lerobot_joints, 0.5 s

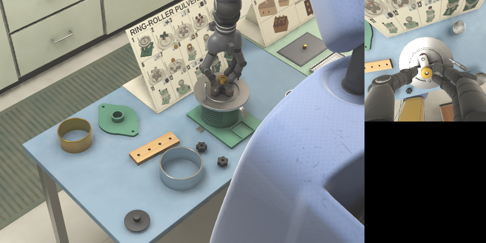R joints 107 44 -130 107 -60 3 -108, 721 -318 181, 0 0 -100, -21 -98 0, 33, tips 0 -29 177, 15 27 178, -15 27 178. Torso joints 829. Base. Camera -312 582 1360, 57 -41 -71, -58 -82 1
{"j1.pos": 106.9, "j2.pos": 44.0, "j3.pos": -130.0, "j4.pos": 107.4, "j5.pos": -59.8, "j6.pos": 3.1, "j7.pos": -107.9, "grip.pos": 22, "thumb_x.pos": 0.0, "thumb_y.pos": -28.6, "thumb_z.pos": 176.7, "index_x.pos": 15.2, "index_y.pos": 27.0, "index_z.pos": 178.0, "middle_x.pos": -15.2, "middle_y.pos": 27.0, "middle_z.pos": 178.1, "t1.pos": 829.5, "forward.pos": 0.0, "left.pos": 0.0, "turn_left.pos": 0.0}

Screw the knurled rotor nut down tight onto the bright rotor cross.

{"j1.pos": 110.2, "j2.pos": 41.9, "j3.pos": -135.7, "j4.pos": 108.1, "j5.pos": -55.5, "j6.pos": 4.6, "j7.pos": -161.4, "grip.pos": 22, "thumb_x.pos": 0.0, "thumb_y.pos": -29.0, "thumb_z.pos": 176.7, "index_x.pos": 15.2, "index_y.pos": 26.3, "index_z.pos": 178.0, "middle_x.pos": -15.2, "middle_y.pos": 27.8, "middle_z.pos": 178.1, "t1.pos": 830.5, "forward.pos": 0.0, "left.pos": 0.0, "turn_left.pos": 0.0}
